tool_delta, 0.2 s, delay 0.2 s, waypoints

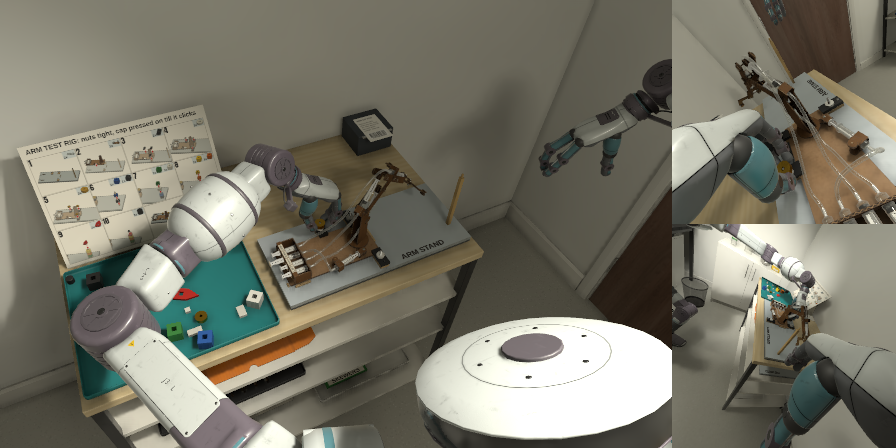R 605 792 903, -1 100 0, -100 -1 -1, 119, tips 21 -14 152, 30 130 154, 6 130 155. L -6 953 858, -1 100 0, -87 -1 -49, 17, tips 25 -38 153, 33 -76 153, 9 -76 153. Base. Camera 1015, 3 75 67, 100 -4 0

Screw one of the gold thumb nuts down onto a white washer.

R500499501500500500500t500500500i500500500m500500500 L499498500500500545485t498488497i500503499m500504499 B500500500
